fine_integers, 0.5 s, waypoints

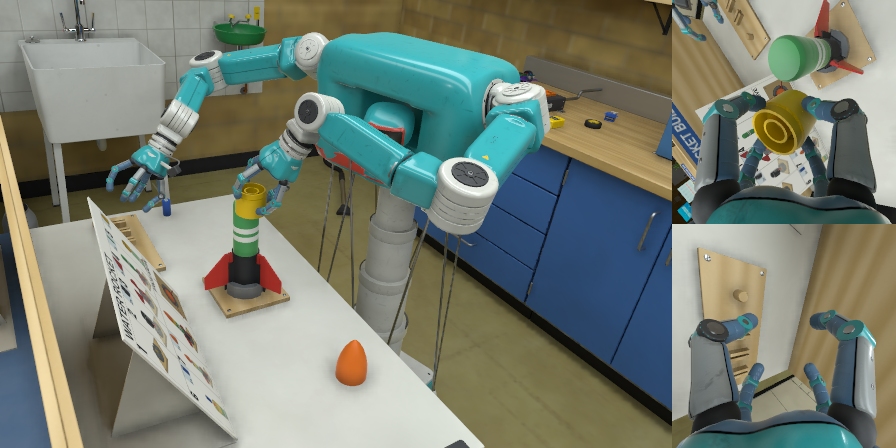R 523 -380 918, 65 -3 -76, 51 -73 46, 76, tips 0 -45 123, 44 0 123, 0 44 123, -45 0 123. L 444 -39 1033, 31 -45 -84, -92 8 -38, 55, tips 0 34 123, 34 0 123, 0 -35 123, -35 0 123. Base. Camera 1067 689 1512, -67 -56 -48, -67 74 9
52290,-37995,91836,25242,9855,9176,7555,0,-4451,12251,4416,0,12250,0,4444,12281,-4456,0,12287,44442,-3911,103349,19073,-22638,8749,5528,0,3393,12299,3424,0,12252,0,-3474,12268,-3485,0,12295,0,0,0

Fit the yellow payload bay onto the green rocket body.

52279,-38007,91837,25245,9857,9180,7593,0,-4465,12251,4449,0,12253,0,4474,12283,-4488,0,12289,41263,-9598,103676,18773,-22811,8678,4078,0,1978,11917,1501,0,11699,0,-1454,11698,-1467,0,11653,1,-1,2
